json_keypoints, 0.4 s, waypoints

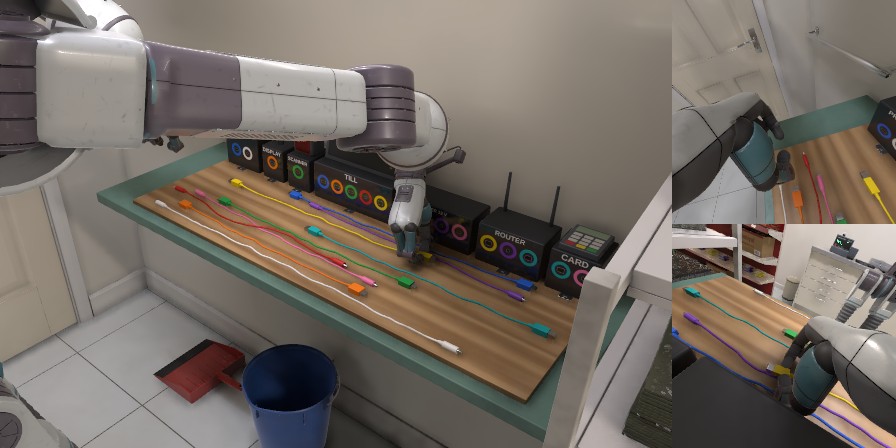R 712 -292 13, 3 -26 -96, -99 -16 1, 3, tips 24 36 133, 28 67 137, 9 54 82. L 558 331 148, 28 4 -96, 9 -100 -2, 11, tips 24 -36 133, 26 -81 135, 8 -54 93. Base. Camera -224 -839 730, 66 55 -51, 64 -77 0
{"right": {"points": [707.8, -260.2, 128.5, 723.5, -290.0, 12.8, 700.4, -293.8, 13.0], "thumb": [24.1, 36.5, 133.0], "index": [27.5, 66.8, 137.1], "middle": [8.5, 53.9, 81.5]}, "left": {"points": [524.6, 326.1, 263.4, 559.4, 315.4, 148.0, 556.6, 346.5, 148.5], "thumb": [24.1, -35.9, 133.3], "index": [26.4, -80.6, 135.2], "middle": [8.4, -54.4, 92.7]}, "base": [0.0, 0.0, 0.000]}

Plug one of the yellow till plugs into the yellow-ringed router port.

{"right": {"points": [693.8, -269.4, 153.1, 713.8, -295.5, 37.3, 695.3, -303.0, 37.5], "thumb": [26.0, 58.5, 123.1], "index": [32.7, 43.0, 119.9], "middle": [8.6, 54.9, 78.9]}, "left": {"points": [524.9, 325.6, 264.3, 559.7, 315.0, 148.9, 556.9, 345.9, 149.4], "thumb": [24.3, -36.4, 132.5], "index": [26.4, -80.7, 135.3], "middle": [8.4, -54.5, 92.8]}, "base": [0.0, 0.1, 0.000]}
